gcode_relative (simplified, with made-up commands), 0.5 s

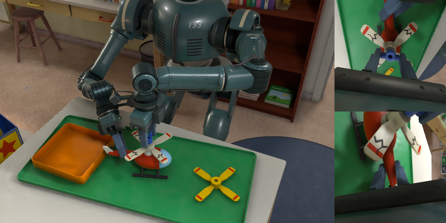R 550 10 59, 46 61 -64, 66 24 71, 23. L 525 85 135, 0 -1 -100, -100 -4 0, 42. Base. Camera 1170 477 848, -69 -35 -64, -43 90 -3

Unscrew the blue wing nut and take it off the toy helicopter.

T1 G91 G1 X0.0 Y0.0 Z0.0 A0.0 B0.0 C0.0 S17.7
T2 G91 G1 X0.1 Y-0.4 Z-0.5 A0.4 B0.3 C59.3 S38.9
